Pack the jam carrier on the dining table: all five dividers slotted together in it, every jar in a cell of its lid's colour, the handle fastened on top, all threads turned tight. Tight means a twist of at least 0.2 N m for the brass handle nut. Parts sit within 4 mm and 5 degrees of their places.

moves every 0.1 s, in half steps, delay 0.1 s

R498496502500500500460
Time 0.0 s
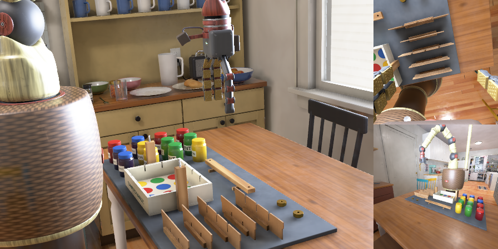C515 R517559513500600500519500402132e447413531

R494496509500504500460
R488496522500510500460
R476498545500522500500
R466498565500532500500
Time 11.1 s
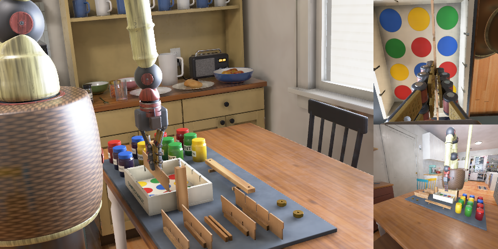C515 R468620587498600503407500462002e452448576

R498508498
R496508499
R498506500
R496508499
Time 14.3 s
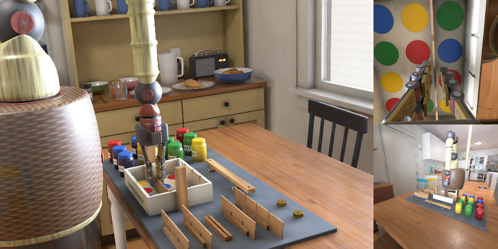C515 R468632588500600500407500462016e457459582

R498488498
R498472498
R501448496500500498510
R505424495
R519418485500500500500
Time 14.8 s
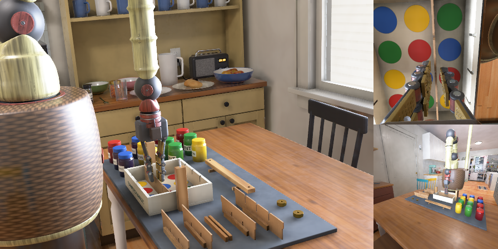C515 R468627588500600500407500462016e457453582

R543428473
R557446463
R559468462
R551486464
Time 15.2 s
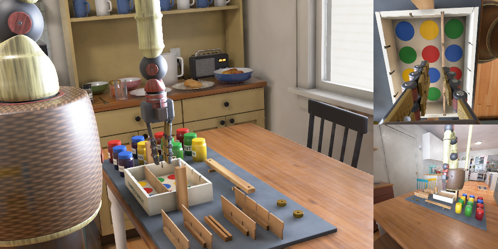C515 R476612583501600500407501462026e464439578

R544494467
R542494469
R533496475
R522498481
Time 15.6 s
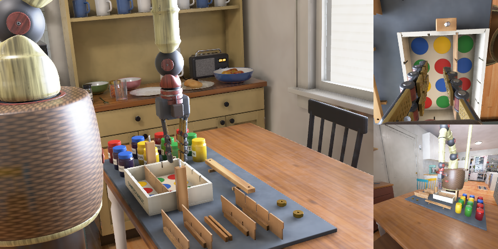C515 R487610577500600500407500462026e474436573

R515500484
R513502486
R515502484
R515500484
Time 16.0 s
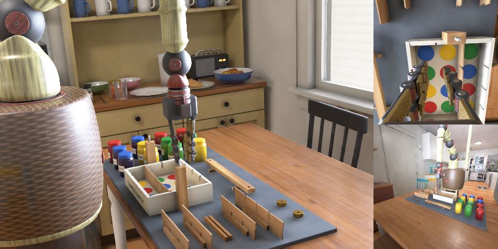C515 R492610574500600500407500462026e478436570

R517498485
R515498484
R517498485
R521498483
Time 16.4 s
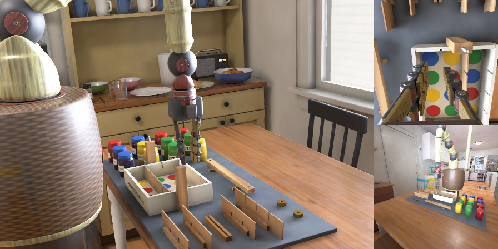C515 R496610571500600501407500462026e480437567

R548498470
R578498451
R598498438
R601500434
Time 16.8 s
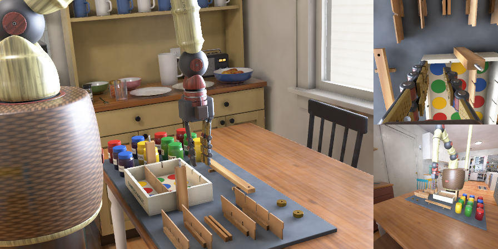C515 R505610565500600500407500462026e482438561

R600506438
R593516443
R575532454500498498500
R553544467
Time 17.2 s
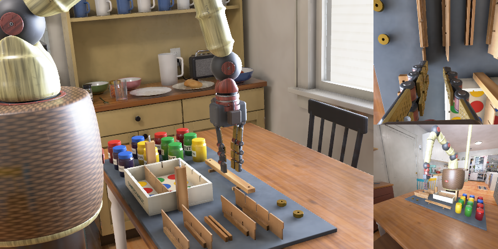C515 R526612553500600500407500462026e488444551

R525542482
R509528494498500498500
R500512500
hold
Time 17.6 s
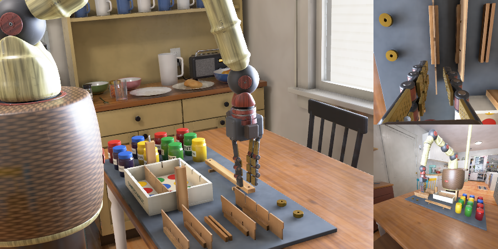C515 R534621548500600500408500462026e493454547

hold
hold
hold
hold
hold
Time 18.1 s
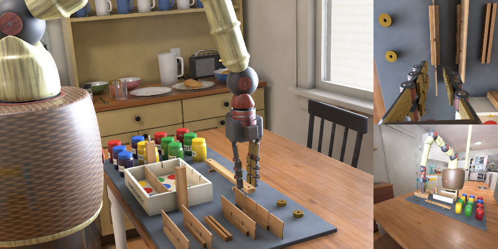C515 R534621548500600500408500462026e494454547

R498496502
hold
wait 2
R504504487
R509512469
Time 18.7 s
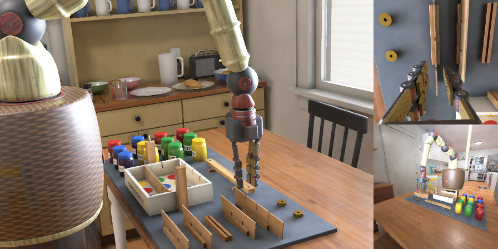C515 R534621548500600500408500462026e494454547

R517520448
R521528437500502500500
R519536449
R509544469
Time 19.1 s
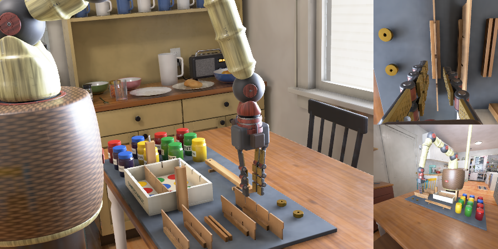C515 R538625539500600500408500462026e496459541

R502538488
R498526500
R498510502
R498500502
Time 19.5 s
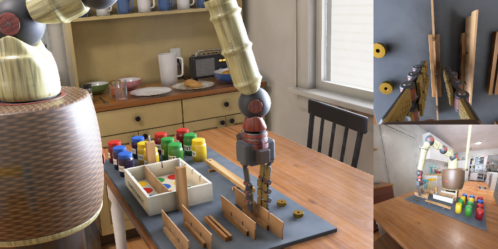C515 R539634535500600500407500462026e499467538

hold
R498496502500500500474
hold
R500498500
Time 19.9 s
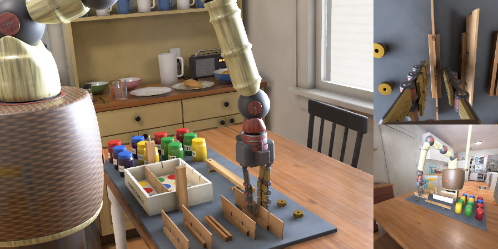C515 R539634535500600500407500462026e499467538

hold
R498498500
hold
hold
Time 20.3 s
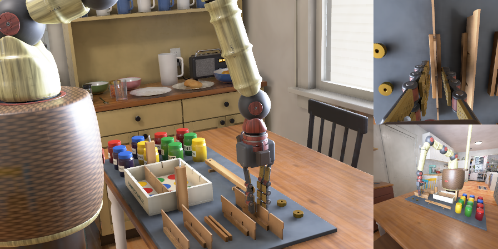C515 R539635535500600500407500462017e499467538

hold
R498496502
hold
hold
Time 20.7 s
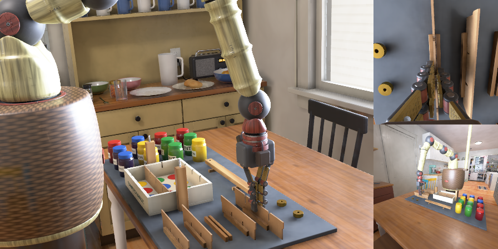C515 R539635535500600500407500462002e499467538

hold
R498484500
R498468500
R498446500
R498434502
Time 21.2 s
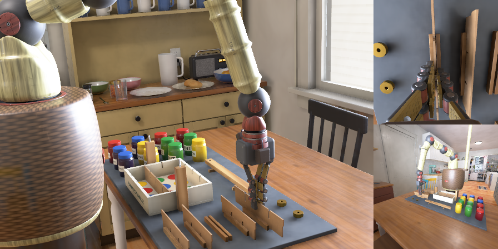C515 R539632535500600500407500462002e498465538

R498426502
R498430502
R498444500
R500462500
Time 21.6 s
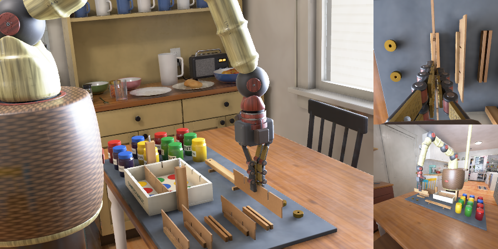C515 R539618535501600500407500462002e493454538

R498480500
hold
hold
hold
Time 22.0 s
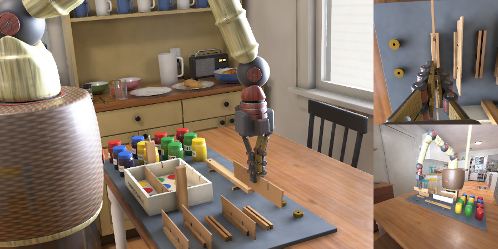C515 R539614535500600500407500462002e491450539

R485498516
R468496531
R446496553
R429496571502500500500
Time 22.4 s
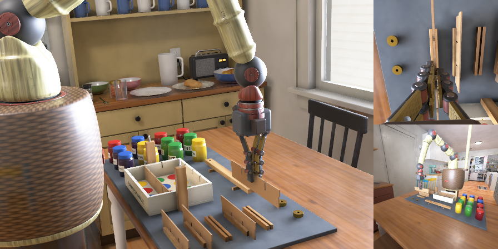C515 R537614538500600500407500462002e491449541

R416498583
R416496585
R416498585504500503500
R416498583
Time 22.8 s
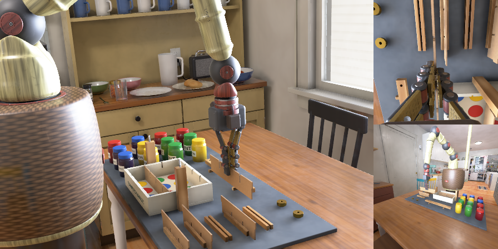C515 R521614554500600500407500462002e488444552

R415498581
R419496581
R421496578
R428496573504500503500
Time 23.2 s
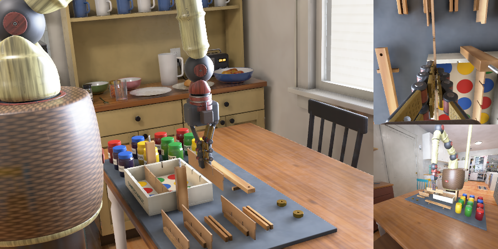C515 R504614571500600501407500462002e483441566

R431498569
R433498569
R439500560504500501500
R449502546
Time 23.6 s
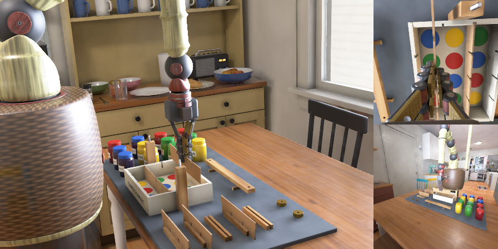C515 R490614587499600502407500462002e476441580

R469508527
R488514510
R498512500
hold
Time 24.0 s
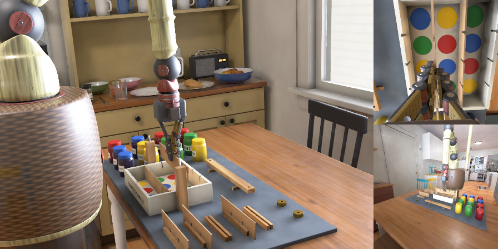C515 R482616594499600503407500462002e469443584

hold
hold
hold
hold
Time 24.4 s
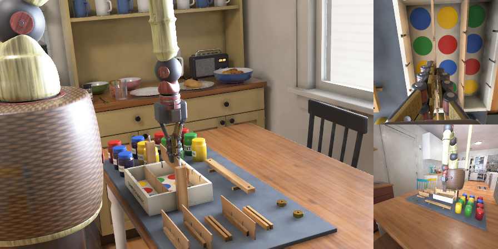C515 R483617593499600503407500462002e469444584

hold
R499500496
hold
R497498495
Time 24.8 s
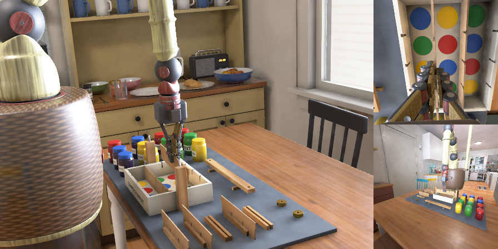C515 R483617593499600503407500462002e469444584

hold
hold
hold
R497500495
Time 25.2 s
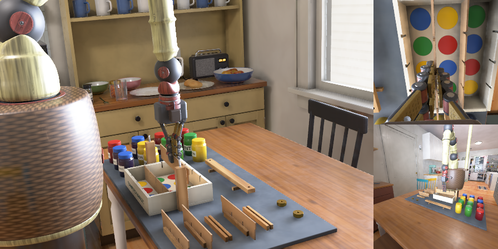C515 R483617593499600503407500462002e469444584

R495502495500500498500
R495504495
R496504497
R498506498
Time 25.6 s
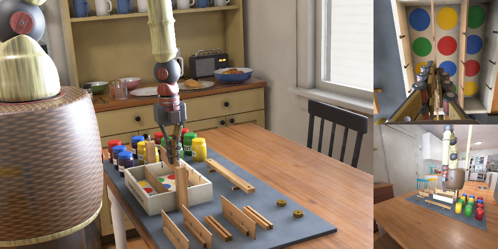C515 R483618593499600503407501462002e468445583

R496510497
R496510497
R498508498
R497508495
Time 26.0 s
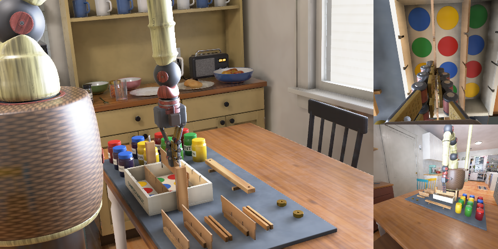C515 R483620593499600503407500462002e468447584

R498508498
R498508500
R496508499
R496508499
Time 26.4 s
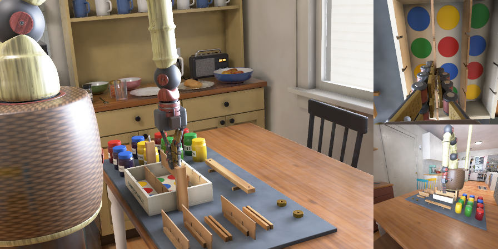C515 R482622593499600503407500462002e468449584

R498508498
R499508496
R499506494
R499506496498500498500
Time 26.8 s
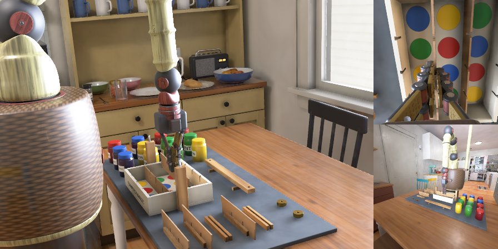C515 R483624593499600503407500462002e468451584

R497508495496500497500
R496508497496500499500
R496506497498500500500
R496506497
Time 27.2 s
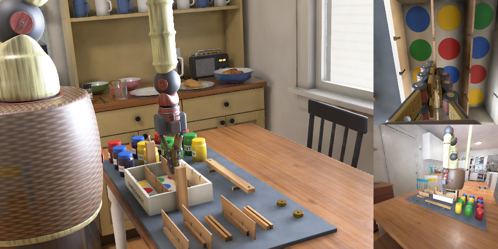C515 R483626593500600501407500462002e470453586

R496506497
R496508497
R498508498
R496510497
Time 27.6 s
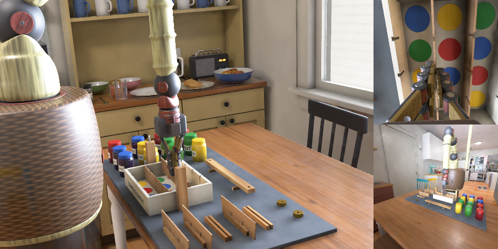C515 R483628593500600501407501462002e470455586

R496510497
R496510497
R496508497
R496506497
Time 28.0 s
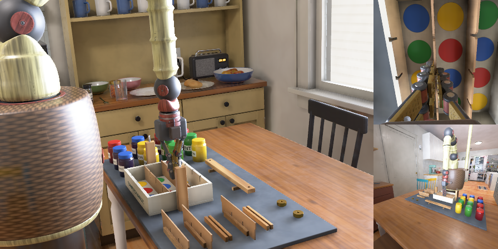C515 R483631593500600501407501462002e470457587

R496506497
hold
hold
R496498497500500500500
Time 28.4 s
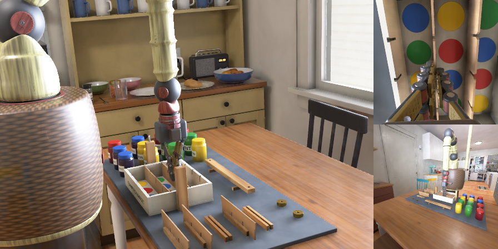C515 R483632593501600500407501462002e470459587

hold
hold
R496498497500500500510
hold
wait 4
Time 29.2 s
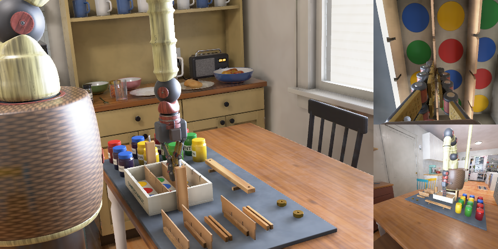C515 R482632593500600500407500462006e470459587

hold
hold
R498494498
R498478498
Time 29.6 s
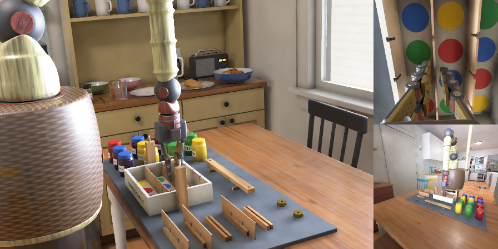C515 R482632593500600500407500462016e470459587

R498466498
R498474498
hold
hold
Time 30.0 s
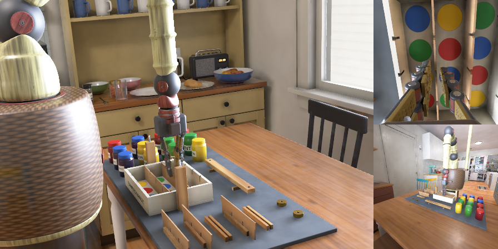C515 R482628593501600500407501462016e470454587

R496498497
hold
hold
hold
hold
